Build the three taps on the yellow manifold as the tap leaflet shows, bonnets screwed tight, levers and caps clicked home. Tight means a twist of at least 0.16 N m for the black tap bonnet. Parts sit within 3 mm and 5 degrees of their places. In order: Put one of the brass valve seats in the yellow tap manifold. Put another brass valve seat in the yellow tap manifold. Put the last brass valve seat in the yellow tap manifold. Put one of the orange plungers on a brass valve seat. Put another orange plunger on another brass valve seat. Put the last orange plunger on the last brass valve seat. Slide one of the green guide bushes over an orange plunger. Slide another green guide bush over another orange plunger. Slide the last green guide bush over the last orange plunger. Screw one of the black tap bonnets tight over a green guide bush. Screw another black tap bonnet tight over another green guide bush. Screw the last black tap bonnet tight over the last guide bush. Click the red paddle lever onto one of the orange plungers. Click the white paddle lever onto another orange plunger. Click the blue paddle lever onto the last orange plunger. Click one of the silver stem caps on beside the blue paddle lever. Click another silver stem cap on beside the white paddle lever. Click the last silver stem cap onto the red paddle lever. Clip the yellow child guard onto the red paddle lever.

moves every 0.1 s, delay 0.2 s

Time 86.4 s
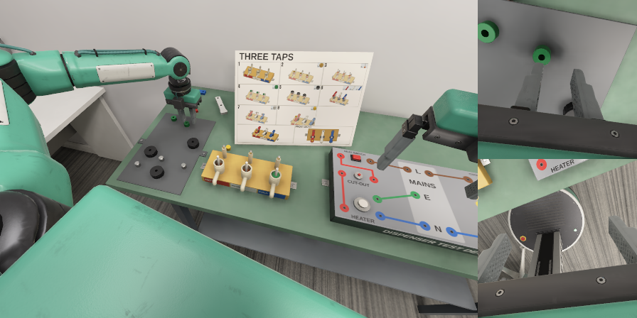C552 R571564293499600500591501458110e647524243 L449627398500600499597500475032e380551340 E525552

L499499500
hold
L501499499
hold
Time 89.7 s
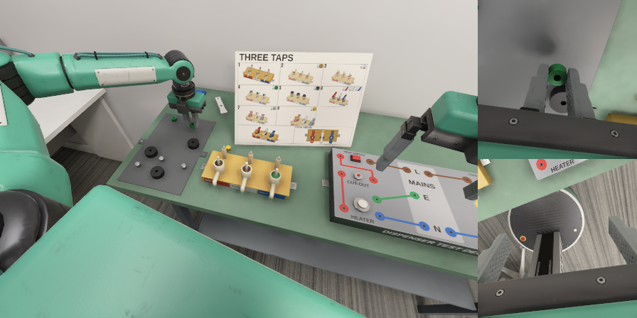C552 R571565293499600500591501458110e647524243 L460623386500600500597500475020e381550340 E525552

L534477460
L534479461
L533481461e522489514
L533483461e525488515
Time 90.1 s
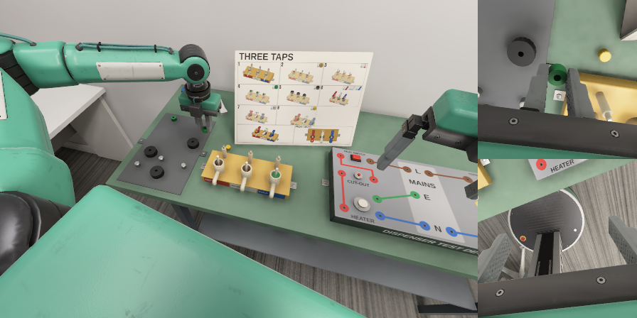C552 R571564293499600500591501458110e647524244 L475613369500600500597500475020e386546344 E525552

L534486461e528489516
L534489461e532492517
L533492462e535493517
L532495463e537492516
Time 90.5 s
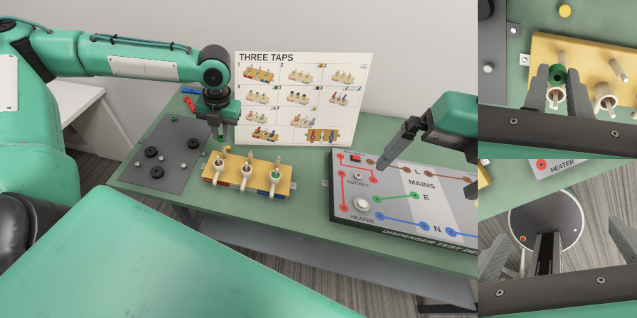C552 R571565293499600500591501458110e647524244 L489607353500600500597500475020e397542351 E525552

L528499467
L523502472500500500500
L516503480
L510503487
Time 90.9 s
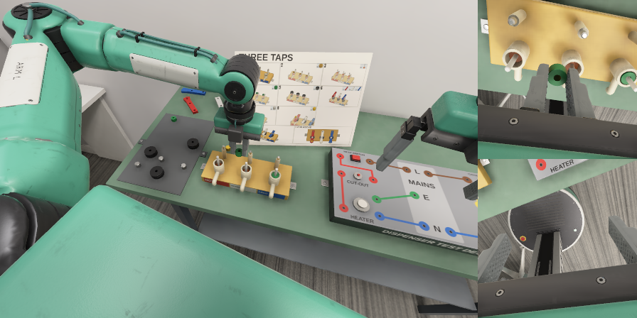C552 R571565293499600500591501458110e647524244 L502607339500600500597500475020e411539357 E525552

hold
hold
hold
hold
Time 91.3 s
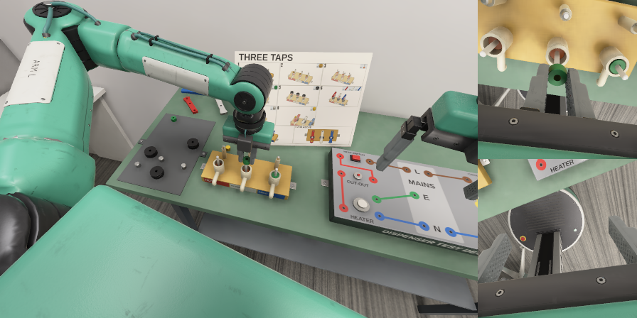C552 R571565293499600500591501458110e647524243 L504608336500600500597500475020e415539358 E525552

hold
L499499500
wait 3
L500500499
L500502500
L500503500
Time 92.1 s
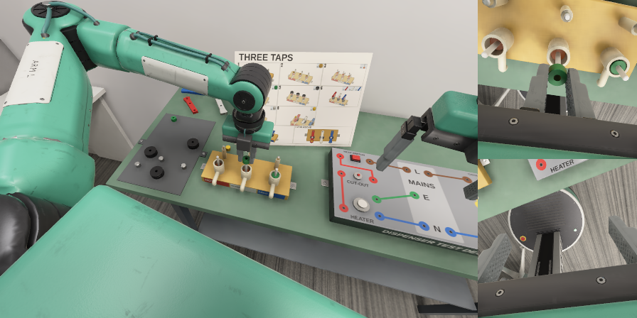C552 R571565293499600500591501458110e647524243 L504608336500600500597500475020e415539358 E525552

L500504500
L500504499
L499505499
L499505499
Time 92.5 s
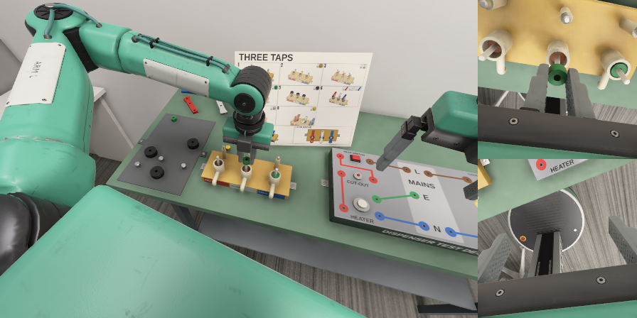C552 R571565293499600500591501458110e647524243 L504610336500600500597500475020e415540358 E525552

L500505499
L500504499
L500504499
L500504499
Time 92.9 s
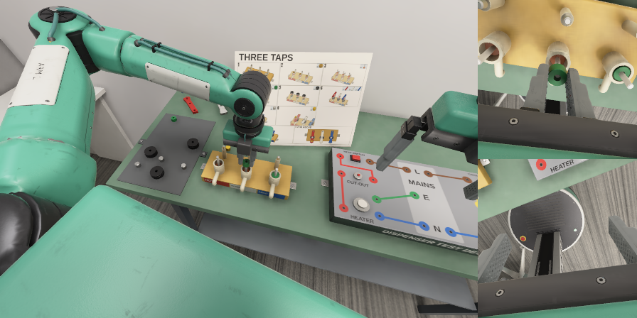C552 R571565293499600500591501458110e647524243 L504612336500600500597500475020e416542359 E525552

L500504499
L500504500
L499505500
L499505499
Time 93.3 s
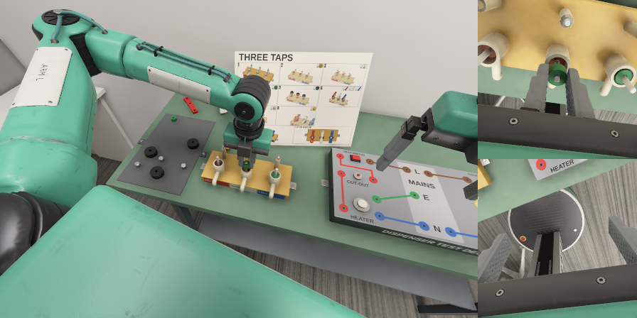C552 R571565293499600500591501458110e647524243 L504614337500600500597500475020e416543359 E525552

L499505499
L500504499
L500504499e501501501
L500503499e501499501
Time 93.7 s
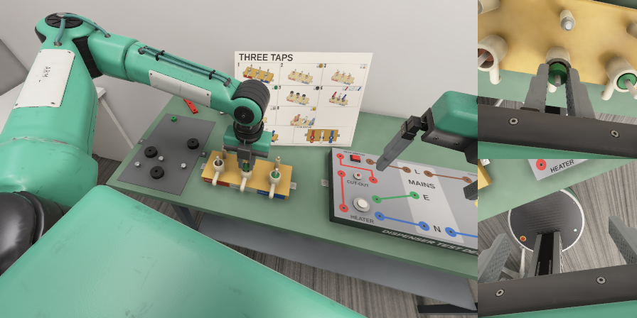C552 R571565293499600500591501458110e647524243 L504617337500600500597500475020e416544359 E525552

hold
L500500499
hold
hold
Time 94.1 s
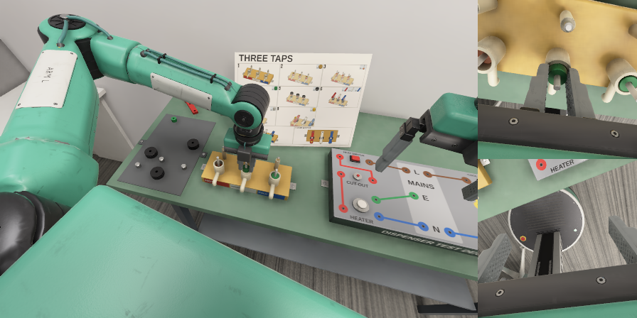C552 R571565293499600500591501458110e647524243 L504618336500600500597500475020e416544359 E525552

hold
L500498499
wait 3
L500499499
hold
hold
L500500499500500500510
L500500499500500500507
hold
L499499499
